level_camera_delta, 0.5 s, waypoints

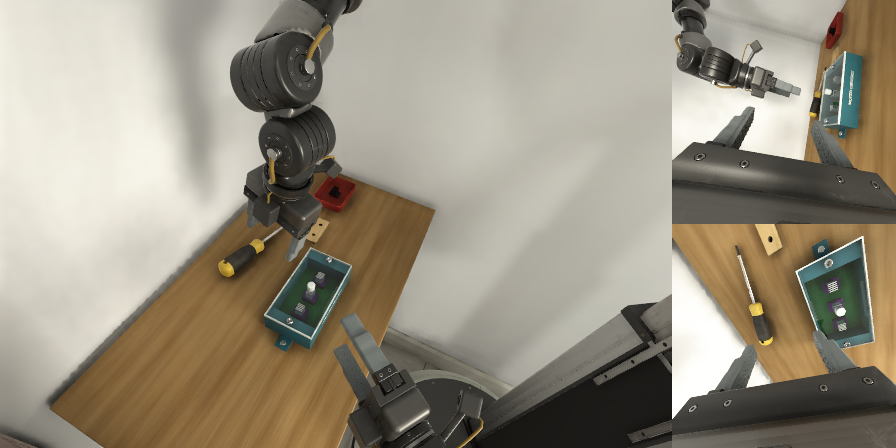R -64 456 384, -19 98 6, 78 19 -59, 80. L 57 431 195, -48 0 88, 0 100 0, 80. Camera 1326, 7 73 68, 100 -10 0

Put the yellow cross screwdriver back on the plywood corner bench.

done
